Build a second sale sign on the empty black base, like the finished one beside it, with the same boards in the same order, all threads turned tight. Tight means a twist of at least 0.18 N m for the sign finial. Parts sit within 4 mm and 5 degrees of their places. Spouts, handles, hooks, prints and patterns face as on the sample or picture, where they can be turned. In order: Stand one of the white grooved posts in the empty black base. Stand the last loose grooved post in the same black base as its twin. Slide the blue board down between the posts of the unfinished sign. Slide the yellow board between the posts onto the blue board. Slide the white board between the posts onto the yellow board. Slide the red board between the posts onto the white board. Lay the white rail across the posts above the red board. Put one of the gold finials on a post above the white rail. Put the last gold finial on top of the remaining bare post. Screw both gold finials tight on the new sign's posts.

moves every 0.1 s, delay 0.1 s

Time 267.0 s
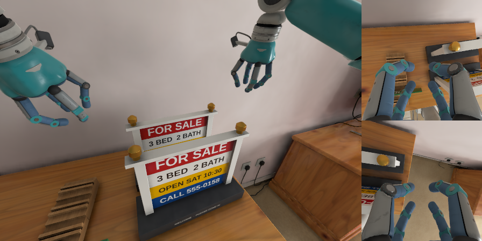C528 R558523351502596528598504481038t500474623i525500623m500526623r474500623e603505294 L446527309502589546551459576038t500526623i526500623m500475623r474500623e381471255 E488529

R536505474510487494500 L495498493503500500500
R536504476510487494500
R534504479509488494500
R530503483507490495500
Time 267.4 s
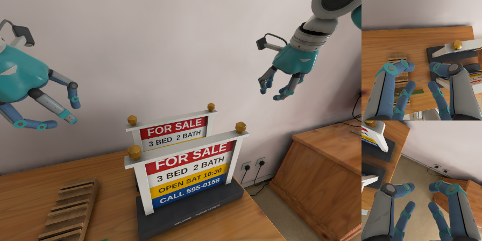C528 R574525341503590543600497500038t500474623i525500623m500526623r474500623e624505280 L444526307503587550551456574038t500526623i526500623m500475623r474500623e377471250 E488529

R521501488505493496500
R513499493503496497500
R506499498
hold
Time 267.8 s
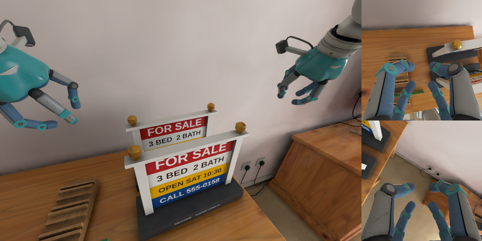C528 R582526337503587550599491509038t500474623i525500623m500526623r474500623e635503269 L444526307502587550551456574038t500526623i526500623m500475623r474500623e377471251 E488529

hold
hold
hold
hold
